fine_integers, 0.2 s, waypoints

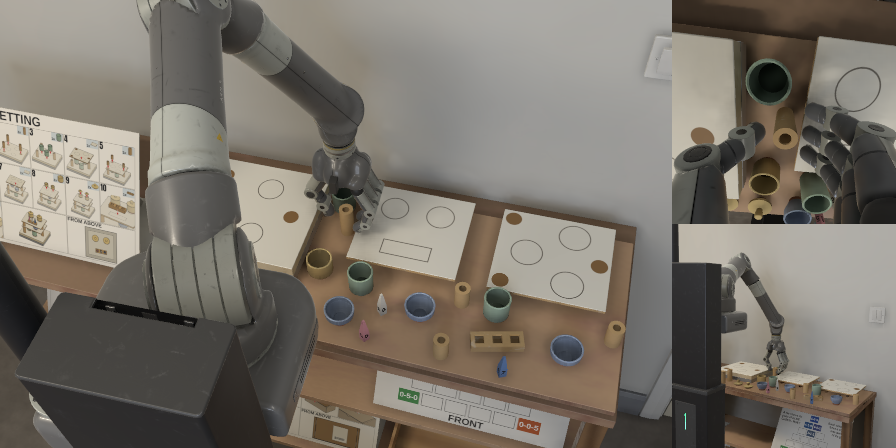R 578 -10 82, 0 0 -100, 0 -100 0, 45, tips 0 -35 176, 30 33 178, 0 33 178, -30 33 178. Camera -404 -336 1302, 60 21 -77, 25 -97 -7
57829,-1041,8201,-31389,-60,73,4480,0,-3513,17583,3034,3298,17807,0,3298,17807,-3034,3298,17807

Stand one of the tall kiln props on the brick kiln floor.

57802,-1027,8173,-31388,-56,62,3494,0,-2713,17583,3034,2498,17807,0,2497,17807,-3034,2498,17807
